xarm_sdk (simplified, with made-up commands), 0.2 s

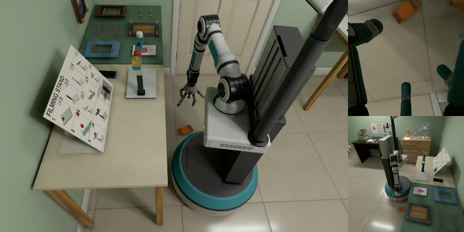R 233 -409 414, 0 0 -100, 51 -86 0, 106, tips 0 -61 147, 111 -36 131, 36 49 147, -36 49 147, -106 -34 135. Base. Camera 281 753 1647, 3 -62 -78, -99 -11 5
arm.set_servo_cartesian([233.1, -409.5, 414.2, 179.8, 0.1, 30.9])
arm.set_gripper_position(571)
arm.move_thumb(0.0, -61.2, 146.7)
arm.move_index(110.8, -35.6, 131.2)
arm.move_middle(36.1, 49.3, 146.9)
arm.move_ring(-35.8, 49.4, 146.8)
arm.move_little(-105.8, -34.2, 135.5)
base.move(0.0, 0.0, 0.0)

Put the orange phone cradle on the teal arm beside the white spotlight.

arm.set_servo_cartesian([232.7, -409.5, 393.8, 179.9, 0.1, 30.9])
arm.set_gripper_position(574)
arm.move_thumb(0.0, -60.8, 146.7)
arm.move_index(114.0, -36.6, 127.9)
arm.move_middle(36.2, 49.6, 146.9)
arm.move_ring(-36.1, 49.5, 146.7)
arm.move_little(-110.0, -35.5, 131.4)
base.move(0.0, -0.2, 0.0)
